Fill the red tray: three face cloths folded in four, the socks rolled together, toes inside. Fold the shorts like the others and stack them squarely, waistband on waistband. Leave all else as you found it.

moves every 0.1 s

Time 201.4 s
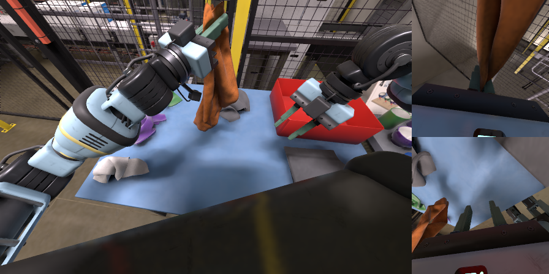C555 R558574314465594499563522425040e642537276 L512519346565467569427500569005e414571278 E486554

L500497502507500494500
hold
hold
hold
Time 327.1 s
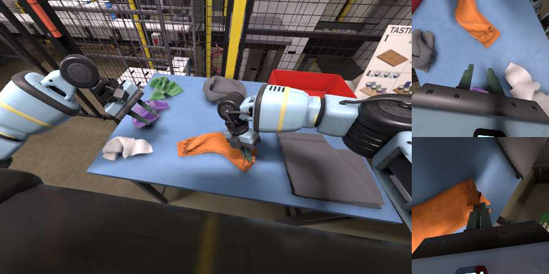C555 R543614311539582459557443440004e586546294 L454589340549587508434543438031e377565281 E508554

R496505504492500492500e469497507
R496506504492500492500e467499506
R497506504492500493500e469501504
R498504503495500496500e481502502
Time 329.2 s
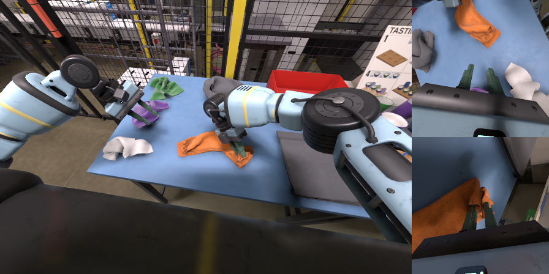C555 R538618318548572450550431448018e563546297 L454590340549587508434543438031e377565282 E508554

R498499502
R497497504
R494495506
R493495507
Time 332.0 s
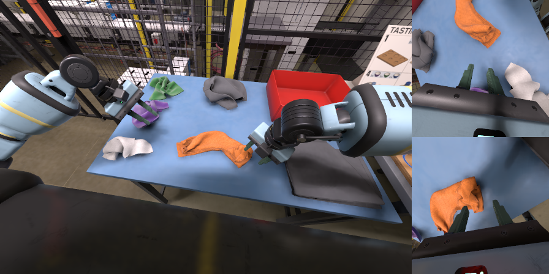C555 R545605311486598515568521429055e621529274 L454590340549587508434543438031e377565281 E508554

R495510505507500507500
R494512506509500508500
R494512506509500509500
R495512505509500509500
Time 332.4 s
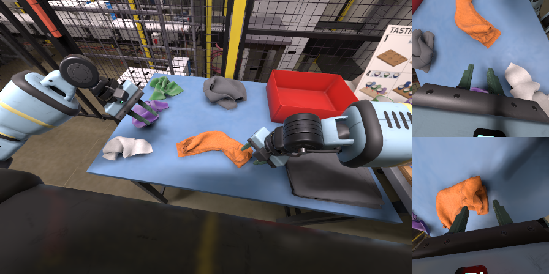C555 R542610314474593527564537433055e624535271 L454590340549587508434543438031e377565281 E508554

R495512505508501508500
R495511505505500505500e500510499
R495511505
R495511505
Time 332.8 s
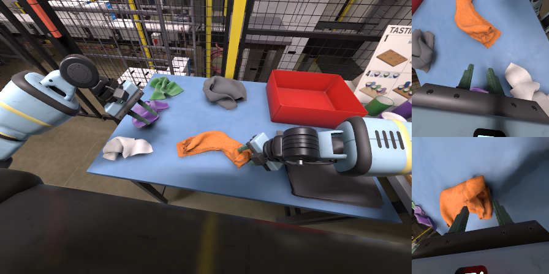C555 R540615316467588534561547436055e625540270 L454589340549587508434543438031e377565282 E508554

R496510503
R498506502
R500502501500500500490
R500501500
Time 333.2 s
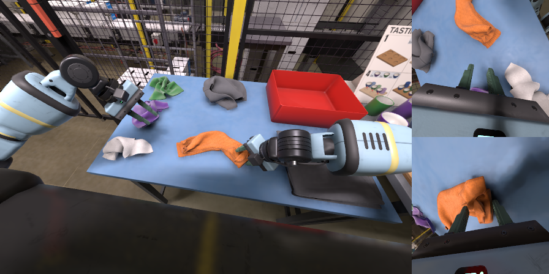C555 R539618317467588534561547436048e624542272 L454590340549587508434543438031e377565282 E508554

R499501501500500500488
R499502501
R499502501500500500490
R500502500
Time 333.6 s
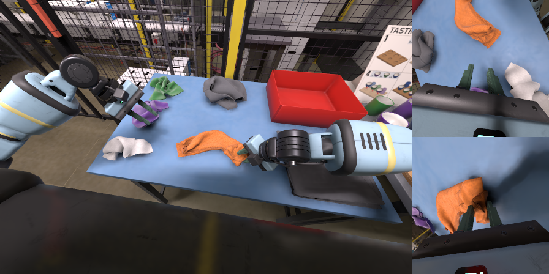C555 R539619317468588534561547436026e623542272 L454590340549587508434543438031e377565281 E508554

R500502501500501500490
R500502501500501500490
R499502501500500500492
R499502501500500500492
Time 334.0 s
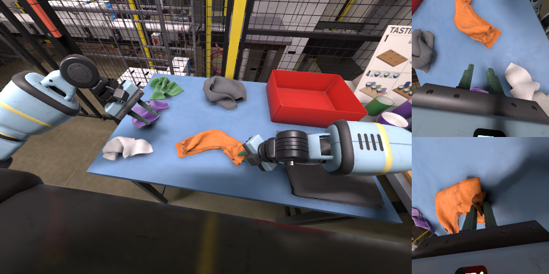C555 R539620317468588534561547436014e623543272 L454590340549587508434543438031e377565282 E508554

R499502501500500500493
hold
R499502501
hold
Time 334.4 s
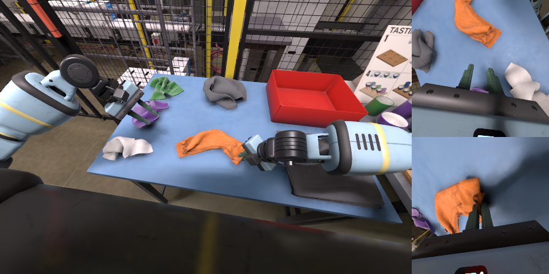C555 R538620318468588534561547436007e623543273 L454590340549587508434543438031e377565282 E508554

R500501500
hold
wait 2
R499498501496500496500
R499495502493500493500
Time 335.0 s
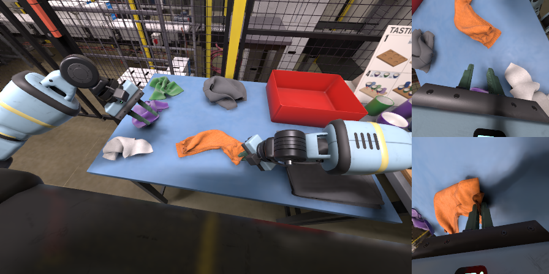C555 R538620318470590532562544435007e621542274 L454590340549587508434543438031e376565282 E508554

R498493502491500492500
R499493502491500491500
R499493502491500491500
R498493502491500491500
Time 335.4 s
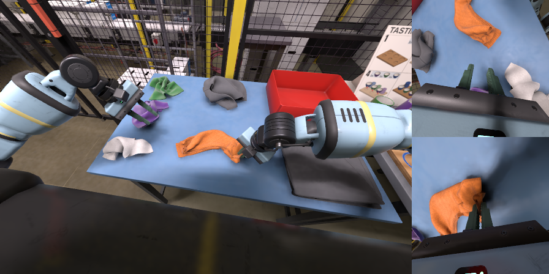C555 R538617319482596519566527430006e614537280 L454590340549587508434543438031e377565282 E508554

R497493503490499490500e477486516
R497493504488499489500e473488517
R496494505488500489500e470491517
R496494505488500489500
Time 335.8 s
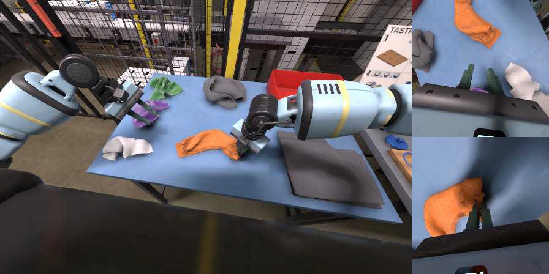C555 R536614320497600503569504428006e603531288 L454589340549587508434543438031e377565282 E508554

R496494504488500488500
R496494504489500489500
R497497502493500493500
hold
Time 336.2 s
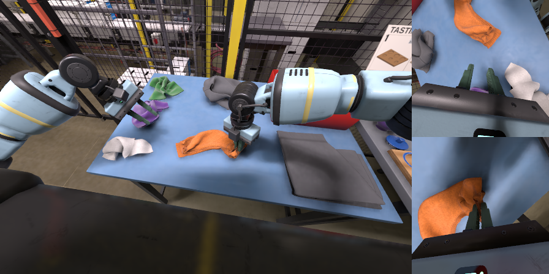C555 R535611322512598487568483429006e591531293 L454589340549587508434543438031e377565281 E508554

R501500500
hold
hold
hold
hold
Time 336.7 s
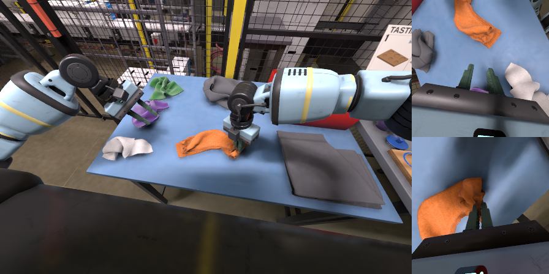C555 R535611322512598487568483429006e591531293 L454589340549587508434543438031e377565281 E508554

hold
R501500500 B500501500
R502500500 B500502500
R503500499 B500503500
R504500499 B501505500
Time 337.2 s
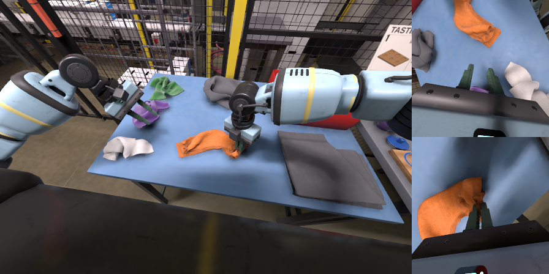C555 R536611322512598487568483429006e592531292 L454589340549587508434543438031e377565281 E508554

R505500499 B501506500
R506500499 B501506500
R508500498 B500507500
R509500498 B500508500
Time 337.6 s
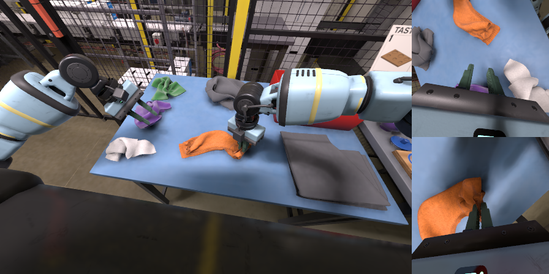C555 R539611321512598487568483429006e595530291 L454589340549587508434543438031e377565281 E508554

R509500498 B501510500
R509500498 B501511500
R510500498 B501511500
R511500497 B501511500
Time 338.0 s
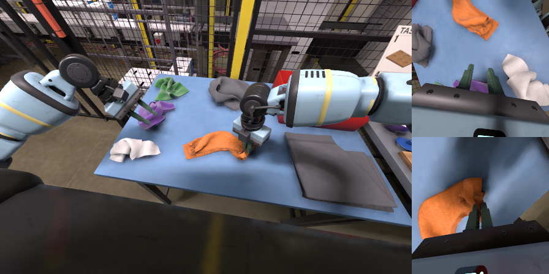C555 R543611320512598487568483429006e599530290 L454589340549587508434543438031e377565281 E508554

R513500496 B501513500
R513500496 B501514500
R513500497 B501514500
R514500497 B501514500
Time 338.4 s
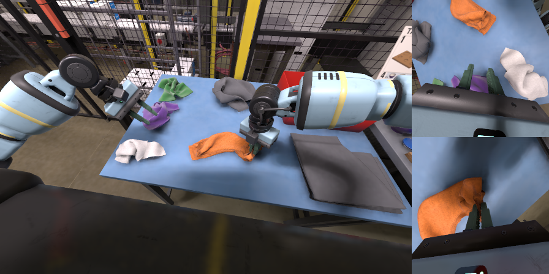C555 R549611318512598487568483429006e604530287 L454589340549587508435543438031e378565281 E508554

R516500497 B502515500
R516500497 B502516500
R515500497 B501516499
R515500496e510496493 B501516499
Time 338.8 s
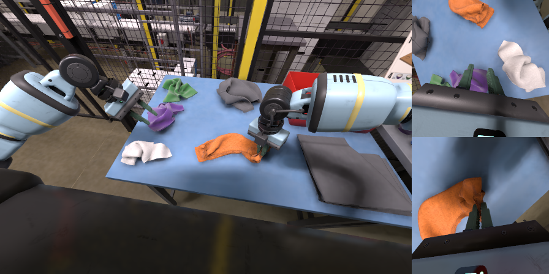C555 R556611317512598487568482429006e610530284 L454589340549587508435543438031e378565281 E508554

R516499496 B501516500
R516500496 B501517500
R516501496 B502517500
R517500496 B502517500
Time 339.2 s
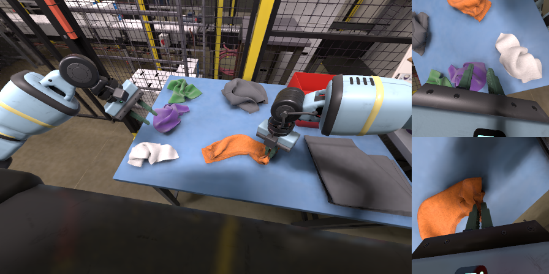C555 R563611315512598487568483429006e615529280 L454589340549587508435543438031e378565281 E508554

R517499497 B501516500
R516500496 B501516500
R516500496 B502516500
R515500497 B502516500
